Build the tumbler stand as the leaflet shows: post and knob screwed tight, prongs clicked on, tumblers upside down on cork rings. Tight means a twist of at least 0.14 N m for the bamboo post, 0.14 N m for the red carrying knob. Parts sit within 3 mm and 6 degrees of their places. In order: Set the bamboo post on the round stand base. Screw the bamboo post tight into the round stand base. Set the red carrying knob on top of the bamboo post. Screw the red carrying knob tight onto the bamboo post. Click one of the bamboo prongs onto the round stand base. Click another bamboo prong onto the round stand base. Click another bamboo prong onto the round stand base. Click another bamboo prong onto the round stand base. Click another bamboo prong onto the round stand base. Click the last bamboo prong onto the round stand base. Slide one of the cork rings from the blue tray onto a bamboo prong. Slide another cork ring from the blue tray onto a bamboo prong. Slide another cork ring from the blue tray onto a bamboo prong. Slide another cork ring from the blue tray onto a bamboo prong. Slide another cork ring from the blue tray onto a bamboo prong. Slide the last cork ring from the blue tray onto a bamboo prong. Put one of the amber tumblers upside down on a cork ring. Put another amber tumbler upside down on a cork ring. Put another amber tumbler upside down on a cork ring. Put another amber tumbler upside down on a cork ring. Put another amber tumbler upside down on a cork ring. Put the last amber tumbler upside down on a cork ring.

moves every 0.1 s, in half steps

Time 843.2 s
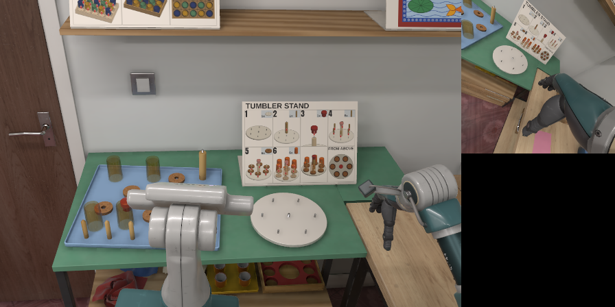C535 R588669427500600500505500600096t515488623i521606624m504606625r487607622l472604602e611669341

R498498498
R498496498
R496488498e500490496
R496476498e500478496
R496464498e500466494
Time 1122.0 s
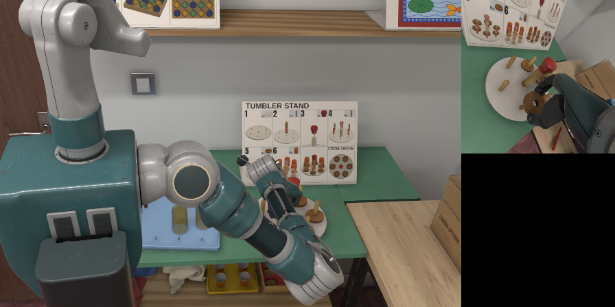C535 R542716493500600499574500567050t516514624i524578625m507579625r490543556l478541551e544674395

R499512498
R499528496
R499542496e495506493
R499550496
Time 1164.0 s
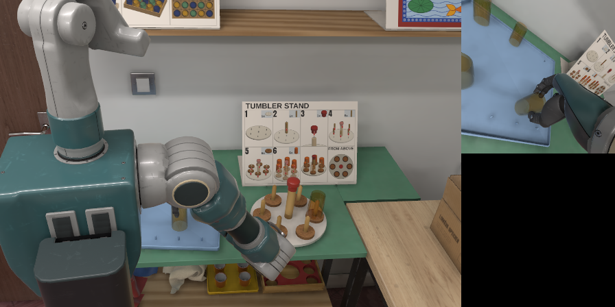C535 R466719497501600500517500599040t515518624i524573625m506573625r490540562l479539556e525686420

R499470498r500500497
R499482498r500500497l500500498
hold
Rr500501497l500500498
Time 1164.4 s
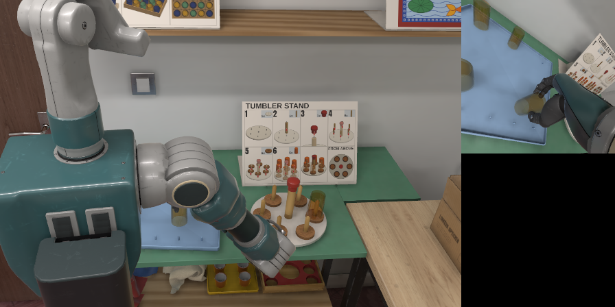C535 R466715497501600500517500598040t515518624i524573625m506572625r490540559l479540553e525686421

hold
R499494498
R509472497500498500500r499501499l500501499
R528450496500496500500
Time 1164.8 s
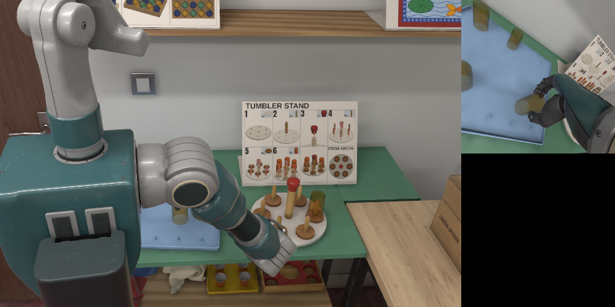C535 R468711497500600500516500599040t515518624i524573625m506572625r490541557l479540552e526686421

R566446496500494500500
R600456494500494500500r500502499l500501499e594434471
R620470492500496500500
R624482492500496500500
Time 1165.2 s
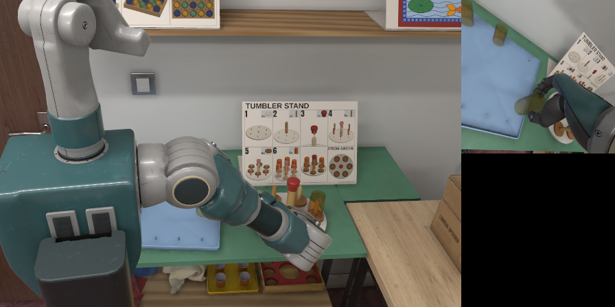C535 R489704496500600500513500599040t515518624i524573625m506572625r490543556l478542551e543674416

R624488492500494500500
R623486495500494500500
R623484495500496500500e556412431
R623486495500496500500e534440429
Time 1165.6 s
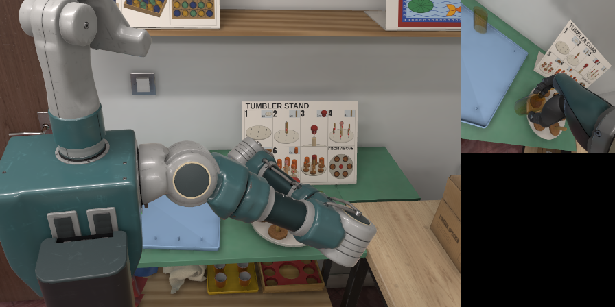C535 R515701495500600500509500600040t515518624i524573625m506572625r490543556l478542551e559654403

R625486494500494500500
R627486493500494500500
R628486495500496500500
R628486495500496500500
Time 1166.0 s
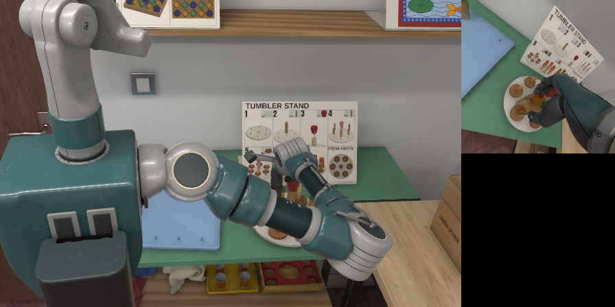C535 R541699494500600500505500600040t515518624i524573625m506572625r490543556l478542551e561648390

R623486495502496499500
R612492494501496497500
R583506494499496498500
R552514497499496498500e503492503
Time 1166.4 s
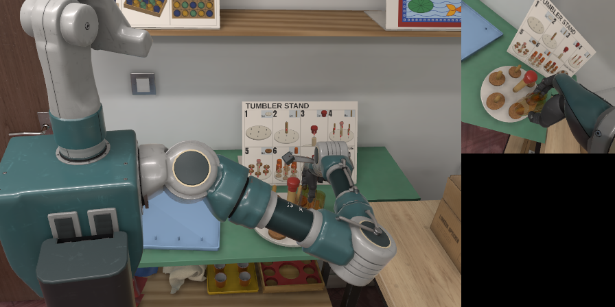C535 R563699493500600500502500600040t515518624i524573625m506572625r490543556l478542551e561647387

R523512498
hold
R497500499
hold
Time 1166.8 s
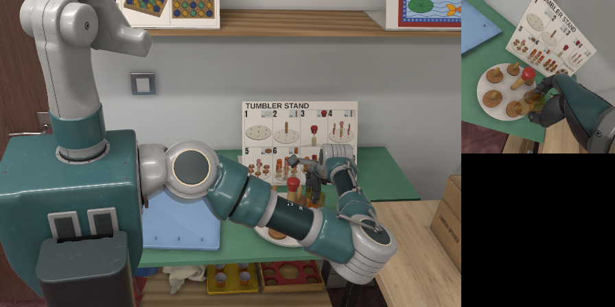C535 R565700493501600500501500600040t515518624i524573625m506572625r490543556l478542551e561647387

hold
hold
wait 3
R493516498501500497500
R490534497502500495500
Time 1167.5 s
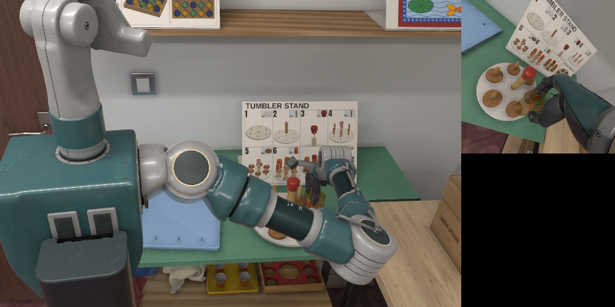C535 R564702493502600500501500600040t515518624i524573625m506572625r490543556l478542551e561647387

R492550496502500493500
R495554498502500493500
R497556499
R497550499
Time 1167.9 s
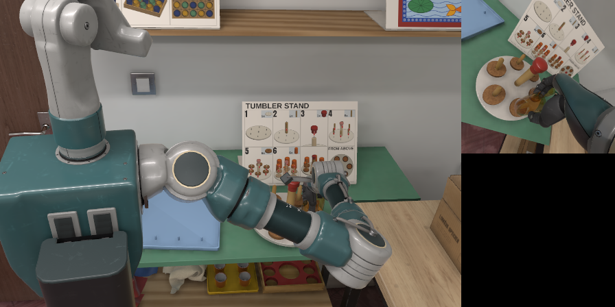C535 R564714493505600501501499600040t515518624i524573625m506572625r490543556l478542551e560650387

R497538499
R497524497
R497510497
hold
